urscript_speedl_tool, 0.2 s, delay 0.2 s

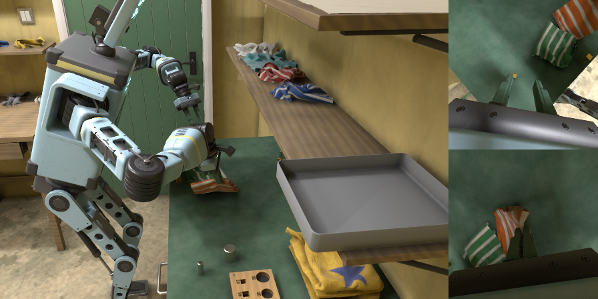R -18 701 1091, 27 95 15, -10 18 -98, 4. L -124 648 1486, 41 81 -42, -72 0 -69, 38. Base. Camera 1600, 0 47 88, 100 0 0

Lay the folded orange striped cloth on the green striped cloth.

speedl(in_tool([0.002, -0.039, -0.063, -0.06, 0.17, -0.08]), a=5) # right
rq_move(243) # right
speedl(in_tool([0.000, 0.000, 0.000, 0.00, 0.00, 0.00]), a=5) # left
rq_move(166) # left
set_base([0.000, 0.000, 0.00])
